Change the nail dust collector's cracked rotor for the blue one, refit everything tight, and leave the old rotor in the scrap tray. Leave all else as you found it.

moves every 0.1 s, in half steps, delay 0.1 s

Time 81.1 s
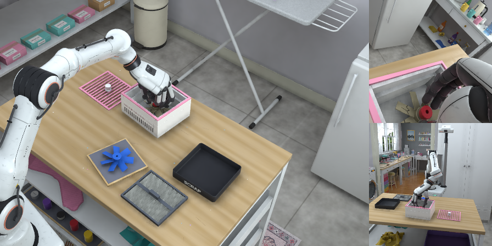C546 R485816581500600502597501474030t521541677i533592678m509593678r486557594l470556585e409726493

R498504498498564500500t500505500i500495500m500495500
R500504498498552502500
R500504496498544502500i500495500m500495500
R500504496498540500500t500499500i500495500m500495500
R500504496500524500500i500495500m500495500
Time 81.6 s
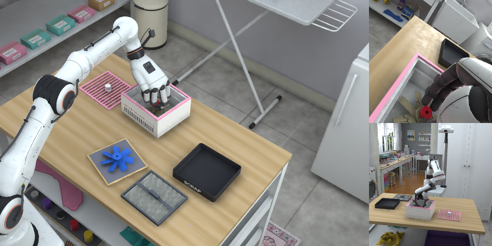C546 R485816581501600501566500425022t521544677i533587678m509587678r486557594l470556585e416752509

R500504496500508502500i500501500m500495500
Rt501505499i500499499m500499499
Rt501511497i499497498m500498498r500500497l501500497
R498500496500496500500t501514497i499493498m500496497r500500496l501501496
R500500496500482500500t501508498i499495499m500496498r500500496
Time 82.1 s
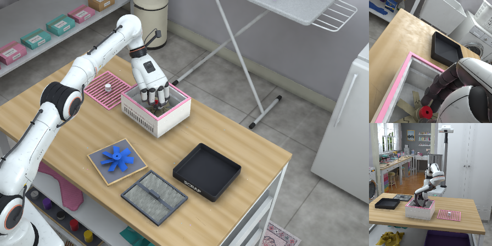C546 R485816581500600500560500420020t521545676i534586678m509585678r486557593l470556584e417755511

R500500496500466500500t501508498r500500496l501501496
R500498496500458500500t501509498i499494499r500500496
R500498496502450500500t500511497i499494498m499495498r500500496l501501497
R500500498502440500500t500512497r500501496l500501497
R498500498502432498500i499494498r500501496l500501497
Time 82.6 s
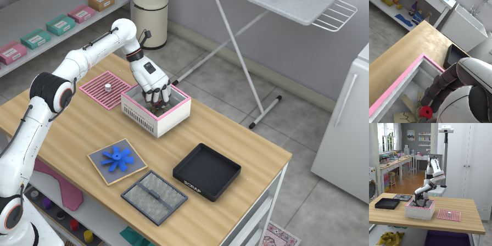C546 R485816581499600500582500443018t521545676i534585678m509584677r486557586l470557578e413738502

R498498496502428498500r500501496l500501497
R498498496502426500500r499501496l500501497
R498498496502426500500
R498498496502426500500
R498498496502424500500i499493498r500502499l500501499
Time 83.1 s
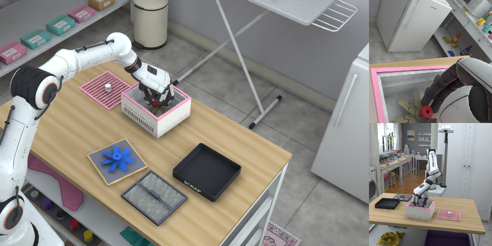C546 R485816581499600499600501507018t521546676i534586678m508584677r486558581l469559573e408720486

R498498496502430500500
R498498496504444500500
R498500496504452502500
R498500496502456502500
R498500496502458502500
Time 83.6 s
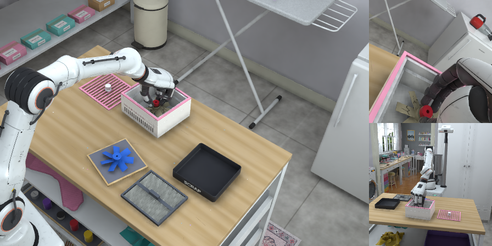C546 R485816581500600499575501566018t521547676i534586678m508585677r486560580l469560572e410714476

R498500496502460502500
R498500496502460502500
R498500496502460502500
R498500496502458502500
R498500496500456502500
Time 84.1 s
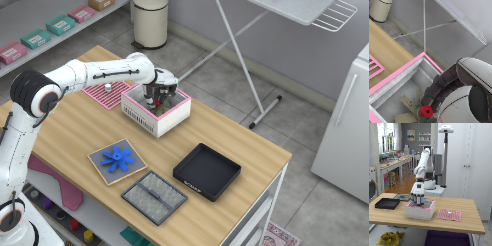C546 R485816581500600499548501588018t521547676i534586678m508585678r486560580l469560572e413715474

R498500496500456502500
R498500494502450502500
R498502496502442504500
R500502496500436504500
R498502496500430504500
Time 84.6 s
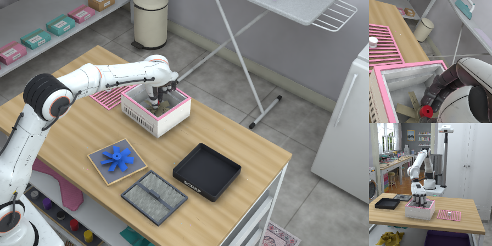C546 R485816581501600499497501600018t520547676i534586678m508585678r486560580l469560572e424722478

R498502494500426504500t502509497i498492497r499501499
R498504494498426504500
R498504494498434504500
R500502494498446504500
R500502494498454502500
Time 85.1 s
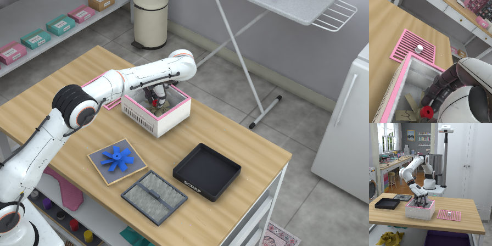C546 R485815581501600501435500576018t519546676i533585678m508585677r485561579l469560572e437742488

R498502494498464502500
R498500494496482502500
R498496494t504510498
R498490494
R498488494
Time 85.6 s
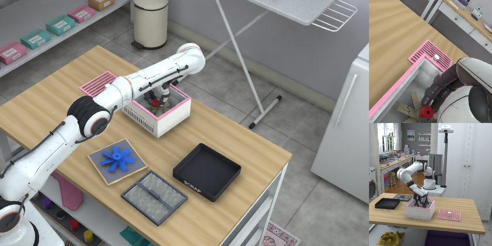C546 R485815581501600500420501561018t519546676i533585678m508585677r485561579l469560572e441753493

Rt503511497m500496499
hold
hold
hold
hold
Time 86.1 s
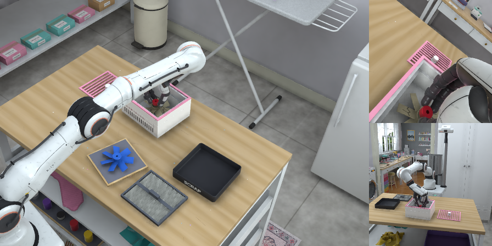C546 R485813581500600499421501561018t521545676i533585678m508584677r485561579l469560572e441753493

R498500500
hold
hold
hold
R498488496t500511497
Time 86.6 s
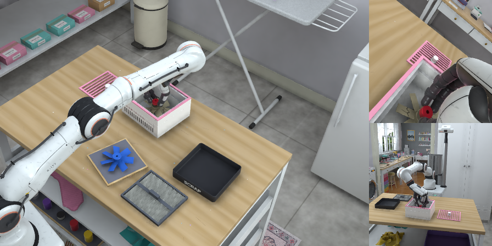C546 R485813581500600499421501561018t521546676i533585678m508584677r485561579l469560572e441754493

R498474496
R498458498
R496446496
R488438492
R478436486500502500500
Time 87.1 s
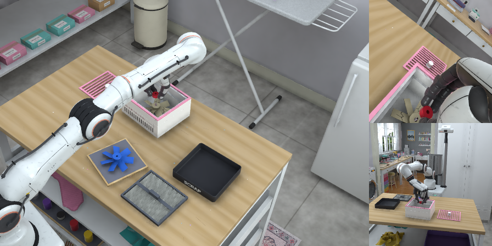C546 R485803581500600499421501561018t520546676i533585678m508584678r485561579l469560572e441756494

R468452482500504500500
R460470478
R458484476500502500500
R454488474500504500500
R442494468
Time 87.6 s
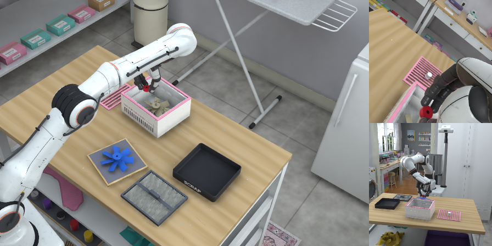C546 R474793575501600499423501564018t520546676i533585678m508584678r485561579l469560572e431732485

R432498464500504502500
R422500457500504502500
R412502451500506500500
R410512451500506500500
R414528453500504502500
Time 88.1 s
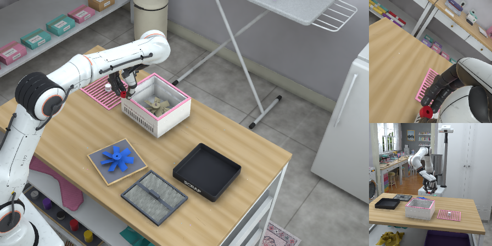C546 R452794564501600500426501568018t520546676i533585678m508584678r485561579l469560572e412712470

R426550460500504502500
R440568468500506502500
R460580478
R476584486500504502500
R488582492500504502500
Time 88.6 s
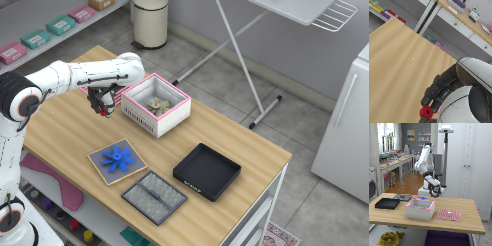C546 R439810557501600500429501570018t520546676i533585678m508584678r485561579l469560572e405707463

R496570494500504500500
R500556496
R500546498
R500532498
R500522498t501509498i499494498m500498499
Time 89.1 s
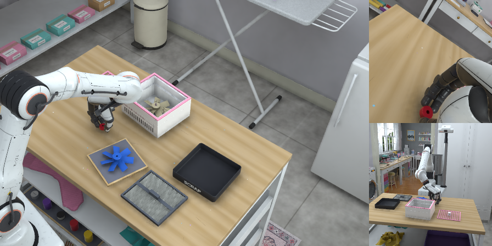C546 R438827556500600499431501572018t520546676i533585678m508584678r485561579l469560572e409710468

Rt500503499i500498499m500499499
Rt500499500i500501500m500501500
Rt500499500m500501500
Rt500498500i500502500m500502500
Rt500498500i500503500m500503500
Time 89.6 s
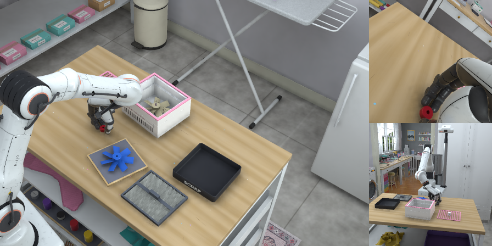C546 R438828556500600499431501572021t520544676i533586678m508586678r485561579l469560572e409711468

Rt500495500i500507500m500507500r500499501l500499501
Rt501493500i500509500m500508500r500499505l501497504
Rt502493500i500509500r500498505l502495506
Ri500506501r500498510l501498505
Rt501500500i500504501l500499503
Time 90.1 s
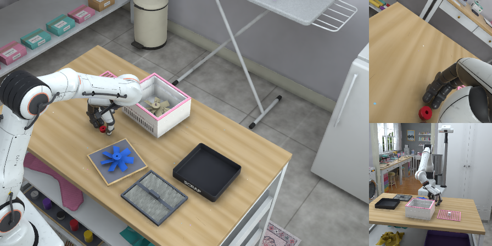C546 R438828556500600499431501572038t521536676i533596677m508594677r486559584l470556577e409711468

Rt500502500r500500505l500500502
R500502498m501500500r500500503l501500502
Ri501501501r500500503l501500502
Rl501500502
R500496498i501500501l500500502
R500482496l500500503
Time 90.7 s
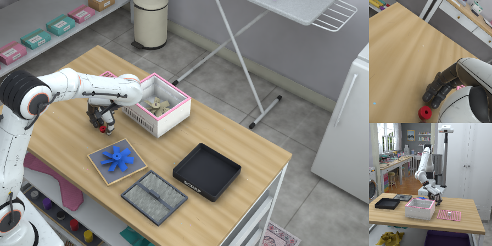C546 R438828557500600499431501572037t522538676i534597678m509595677r486557593l470556582e409711468

R500464498500502500500t500503501i500496500m500497501
R502446500500504500500t500502500i499496499m500499500
R508432502500508500500t499500500i499496499l501500501
R516418506500514500500t500501500m500499500
R530416514500518500500i500499500
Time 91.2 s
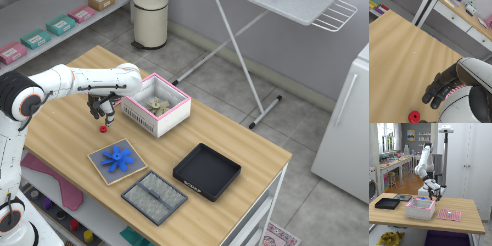C546 R440811557500600499436501577033t521539676i533592678m509593678r486557593l470556584e405707463

R546422522500520500500t500502500
R562436530500520500500
R574454536500520500500
R582472541500520500500
R586486543500522500500
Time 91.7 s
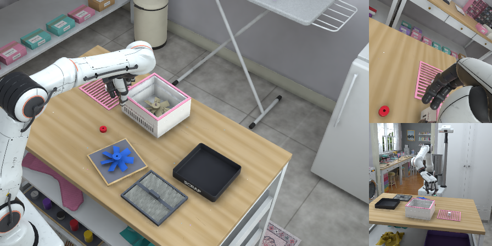C546 R457795567500600499451501587030t521541677i534592678m509592678r486557594l470556585e410710466

R588496545502522500500
R586504543502520498500
R580510539502518496500
R570518534502518496500
R554528526502514498500
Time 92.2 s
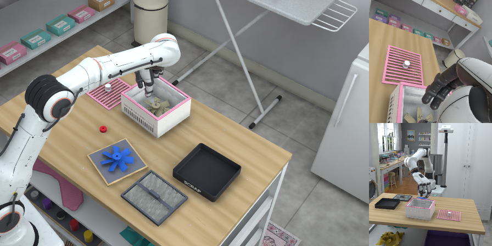C546 R480796578499600498469501595030t521541677i534592678m509592678r486557594l470556585e423721477

R538536518504512498500
R522538510504510496500
R510532504502506496500
R502524500502504498500
R500512500
